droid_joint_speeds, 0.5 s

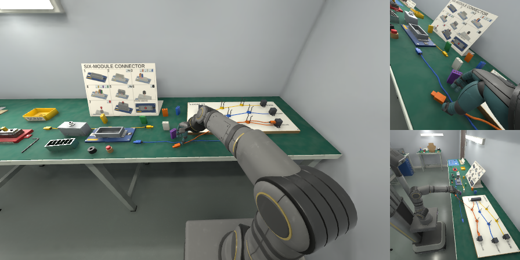R joints 17 -1 34 109 31 39 -18, 450 209 43, -12 30 -95, 92 39 0, 35, tips 13 14 105, 18 63 106, 4 62 105. Torso joints 275. Base. Camera 23 156 475, 75 -2 -66, -3 -100 0

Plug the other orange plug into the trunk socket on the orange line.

[-0.09, 0.03, 0.11, 0.06, -0.50, -0.17, 0.37, 0.79, 0.000, 0.014, 0.000, 0.000, -0.017, 0.000, 0.000, -0.015, 0.000, 0.000, 0.000, 0.000, 0.000]
